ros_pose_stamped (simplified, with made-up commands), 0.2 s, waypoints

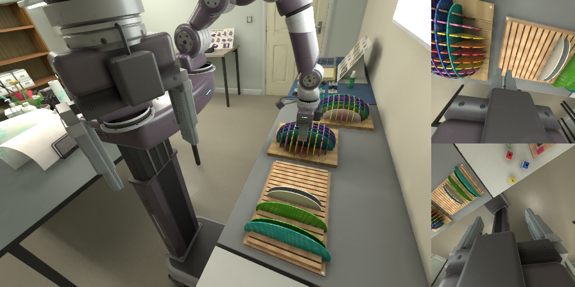R 291 -352 476, -1 0 -100, -43 -90 0, 94. L 457 178 170, 1 1 -100, -6 -100 -1, 10. Base. Camera 451 -490 613, -39 72 -58, 91 39 -13
right_pose: {position: {x: 0.2909, y: -0.3524, z: 0.4761}, orientation: {x: -0.976, y: 0.219, z: 0.003, w: 0.001}}
right_gripper: {position: 0.0940}
left_pose: {position: {x: 0.4571, y: 0.1780, z: 0.1702}, orientation: {x: -0.999, y: 0.031, z: -0.003, w: 0.007}}
left_gripper: {position: 0.0095}
base: {forward: 0.0000, left: 0.0000, turn_left: 0.000}

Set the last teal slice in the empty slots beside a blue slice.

right_pose: {position: {x: 0.2904, y: -0.3525, z: 0.4762}, orientation: {x: -0.976, y: 0.219, z: 0.002, w: 0.002}}
left_pose: {position: {x: 0.4556, y: 0.1233, z: 0.1703}, orientation: {x: -0.999, y: 0.032, z: -0.003, w: 0.003}}
left_gripper: {position: 0.0098}
base: {forward: -0.0001, left: 0.0000, turn_left: 0.000}
